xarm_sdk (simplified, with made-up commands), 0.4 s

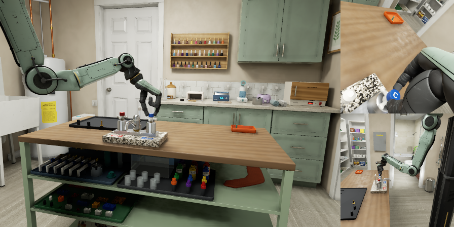R 565 -273 966, 0 0 -100, 60 -80 0, 8, tips 20 38 148, 21 76 150, 9 53 76, -13 50 69. Base. Camera -339 -804 1143, 89 42 -17, 43 -90 2
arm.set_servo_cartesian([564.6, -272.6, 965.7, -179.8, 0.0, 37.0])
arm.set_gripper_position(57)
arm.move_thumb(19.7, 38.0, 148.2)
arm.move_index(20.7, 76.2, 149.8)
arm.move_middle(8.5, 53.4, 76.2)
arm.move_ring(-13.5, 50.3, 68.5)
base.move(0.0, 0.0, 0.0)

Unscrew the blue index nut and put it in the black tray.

arm.set_servo_cartesian([565.4, -273.1, 966.6, -180.2, -0.1, 66.5])
arm.set_gripper_position(0)
arm.move_thumb(21.4, 55.2, 142.8)
arm.move_index(23.5, 60.6, 144.7)
arm.move_middle(8.5, 53.8, 75.8)
arm.move_ring(-13.5, 52.1, 67.0)
base.move(0.1, 0.0, 0.0)
